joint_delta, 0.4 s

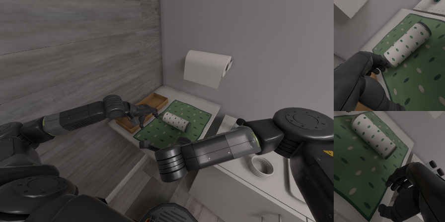R joints 93 -3 -103 120 -129 105 -53, 326 77 921, 9 -1 -100, 99 -9 9, 38, tips 15 20 124, 21 73 125, 4 73 125, -12 74 122, -27 76 109. L joints 35 76 -37 128 59 -53 27, 426 274 943, 13 -6 -99, -91 40 -15, 85, tips 15 3 125, 21 -96 126, 4 -96 125, -13 -97 122, -27 -95 107. Torso joints 292. Base. Head 22 40. Camera 90 35 1389, 68 28 -68, 37 -93 -1

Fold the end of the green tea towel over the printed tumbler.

R461501513485471514475499t500500500i500500500m500500500r500500500 L431603480521526591486501t500501500i500500500m500500500r500500500l500498500 B500500500 E499500
